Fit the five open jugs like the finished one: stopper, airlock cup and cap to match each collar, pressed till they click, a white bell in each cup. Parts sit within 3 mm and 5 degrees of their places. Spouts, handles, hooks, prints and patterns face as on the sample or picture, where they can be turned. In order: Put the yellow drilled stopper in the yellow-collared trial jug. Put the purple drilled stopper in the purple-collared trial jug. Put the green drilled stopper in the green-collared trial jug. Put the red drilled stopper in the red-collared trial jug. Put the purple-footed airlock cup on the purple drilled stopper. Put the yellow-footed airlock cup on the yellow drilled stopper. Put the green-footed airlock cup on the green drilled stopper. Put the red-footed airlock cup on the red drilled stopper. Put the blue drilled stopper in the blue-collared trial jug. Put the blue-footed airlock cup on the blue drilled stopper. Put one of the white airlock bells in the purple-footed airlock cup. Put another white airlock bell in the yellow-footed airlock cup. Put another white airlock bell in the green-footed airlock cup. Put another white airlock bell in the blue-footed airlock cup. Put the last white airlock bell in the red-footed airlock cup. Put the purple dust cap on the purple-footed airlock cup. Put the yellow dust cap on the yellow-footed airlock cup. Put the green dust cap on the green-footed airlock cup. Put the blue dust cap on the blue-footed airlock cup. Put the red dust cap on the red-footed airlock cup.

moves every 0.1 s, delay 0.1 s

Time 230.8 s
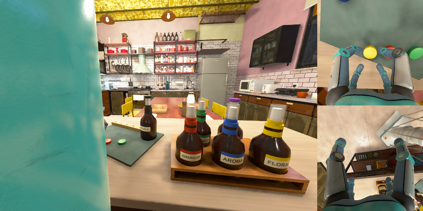C512 R586499191500600500449500586126t500427623i572500623m500572623r428500623e591460120 L423563369500600500573500568051t500532623i532500623m500468623r469500623e399454327 E559512

L500516500e513503516
L500512500e511503513
L499508500e507502508
Le504501504
hold
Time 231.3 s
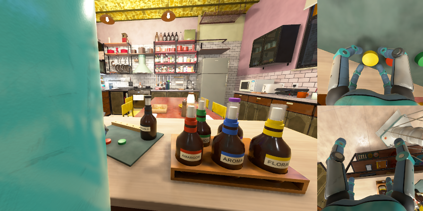C512 R586499191500600500449500586126t500427623i572500623m500572623r428500623e591460120 L423570368500600500573500568051t500532623i532500623m500468623r469500623e405455334 E559512

hold
Lt500497500i496500500m500504500r503500500
L500499499t500489500i489500500m500511500r511500500
Li489500500m500511500
Lt500496500i497500500m500503500r503500500
Lt500491496i485500494m500515494r515500494
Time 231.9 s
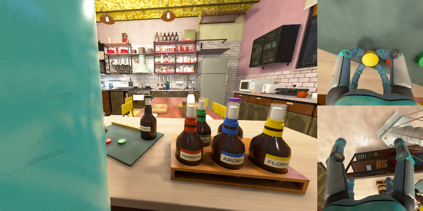C512 R586499191500600500449500586126t500427623i572500623m500572623r428500623e591460120 L423570368500600500573500568036t500524623i525500623m500475623r475500623e405455334 E559512

Lt500479488i468500481m500532481r531500481
Lt500469478i457500465m500543465r542500465
L500499500t500470479i459500466m500541466r541500467
Lt500471480m500541467r540500468
Lt500472481i460500467r540500469
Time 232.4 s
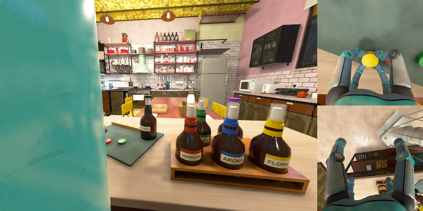C512 R586499191500600500449500586126t500427623i572500623m500572623r428500623e591460120 L423570368500600500573500568030t500521621i522500622m500478622r478500621e405455334 E559512

hold
hold
L500492500
L500484500
L499474499
L499465500
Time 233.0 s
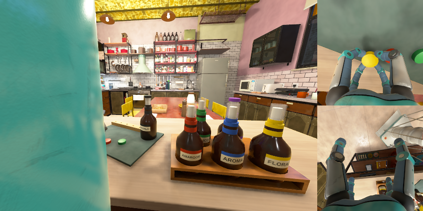C512 R586499191500600500449500586126t500427623i572500623m500572623r428500623e591460120 L423565368500600500573500568030t500521621i522500622m500478622r478500621e404453332 E559512

L500456500e483487471
L501449501e484487469
L506448507e490490477
L512450513e496494487
L520453512e499496494
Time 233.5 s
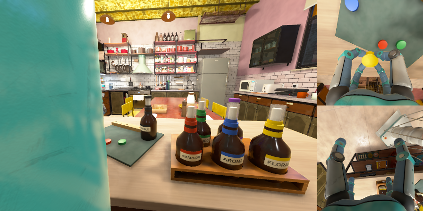C512 R586499191500600500449500586126t500427623i572500623m500572623r428500623e591461120 L425541370500600500574500568030t500521621i522500622m500478622r478500621e396447318 E559512

L526455506
L534462495
L540470486
L543479478
L543487472e503500504
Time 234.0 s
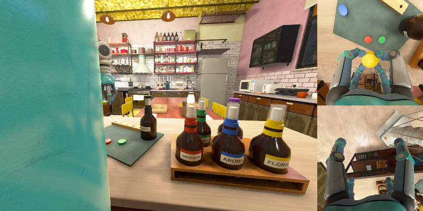C512 R586499191501600500449500586126t500427623i572500623m500572623r428500623e591461120 L442521368500600500574500568030t500521621i522500622m500478622r478500621e397444316 E559512

L542490471e504502508
L544490473e507503515
L547491478
L550492481
L551492483
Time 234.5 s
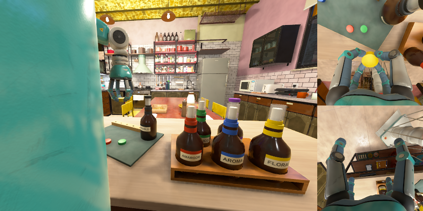C512 R586499191501600500449500586126t500427623i572500623m500572623r428500623e591460120 L466516355499600501574500568030t500521621i522500622m500478622r478500621e401445323 E559512

L551492484
L551492484
L551491484499500499500
L551491483
L551491483
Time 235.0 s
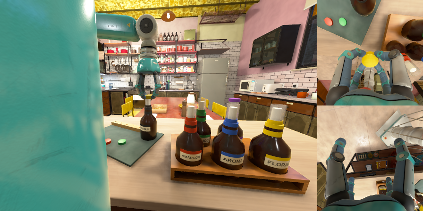C512 R586499191501600500449500586126t500427623i572500623m500572623r428500623e591460120 L493511346500600500574500568030t500521621i522500622m500478622r478500621e419454344 E559512

L550492484
L550492484e559517520
L551492483e561511513
L551491483
L550491483
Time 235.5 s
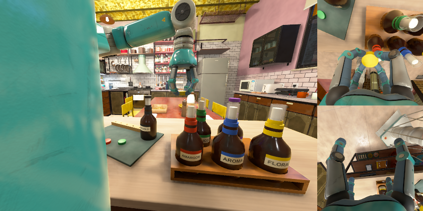C512 R586499191501600500449500586126t500427623i572500623m500572623r428500623e591460120 L521507337500600500574500568030t500521621i522500622m500478622r478500621e449464357 E559512

L550491483
L550491483
L550491483
L550492483
L550492484e548492479
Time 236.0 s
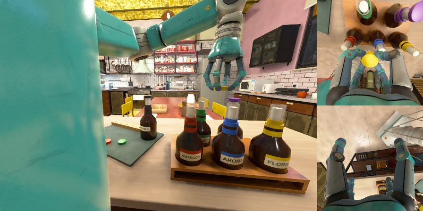C512 R586499191501600500449500586126t500427623i572500623m500572623r428500623e591460120 L548503328500600500574500568030t500521621i522500622m500478622r478500621e480467354 E559512

L550491484e544486475
L550491484e544488471
L550496483501500499500
L548502485
L536512489
